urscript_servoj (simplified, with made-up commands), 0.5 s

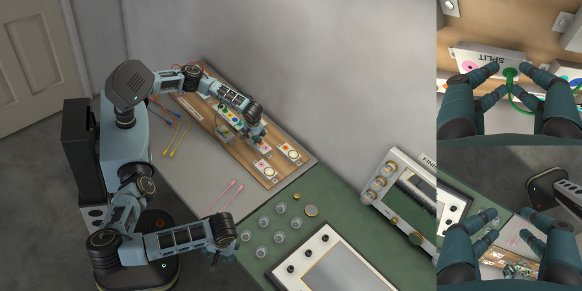R joints 45 123 -33 116 -55 90 30, 310 -440 303, 5 12 -99, -92 40 0, 31, tips 19 -24 131, 19 24 131, -19 24 131, -19 -24 131. L joints 73 28 -79 75 59 -87 -2, 595 184 73, 20 18 -96, -66 75 0, 26, tips 19 21 131, 19 -21 131, -19 -8 128, -19 9 128. Torso joints 686. Base. Camera 137 -934 1500, 16 60 -79, 98 -17 7
right: servoj([0.7796, 2.1436, -0.5675, 2.0274, -0.9668, 1.5769, 0.5268])
right: rq_move(184)
right: set_thumb([0.019, -0.024, 0.131])
right: set_index([0.019, 0.024, 0.131])
right: set_middle([-0.019, 0.024, 0.131])
right: set_ring([-0.019, -0.024, 0.131])
left: servoj([1.2693, 0.4969, -1.3860, 1.3118, 1.0291, -1.5219, -0.0398])
left: rq_move(196)
left: set_thumb([0.019, 0.021, 0.131])
left: set_index([0.019, -0.021, 0.131])
left: set_middle([-0.019, -0.008, 0.128])
left: set_ring([-0.019, 0.009, 0.128])
set_torso([0.686])
set_base([0.000, 0.000, 0.0000])

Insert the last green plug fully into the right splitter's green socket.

right: servoj([0.7819, 2.1453, -0.5719, 2.0289, -0.9671, 1.5747, 0.5252])
right: rq_move(183)
right: set_middle([-0.019, 0.024, 0.130])
left: servoj([1.2816, 0.4976, -1.3804, 1.3232, 1.0315, -1.5398, -0.0360])
left: rq_move(195)
left: set_index([0.019, -0.022, 0.131])
left: set_middle([-0.019, 0.007, 0.119])
left: set_ring([-0.019, -0.006, 0.120])
set_base([0.000, 0.000, -0.0001])
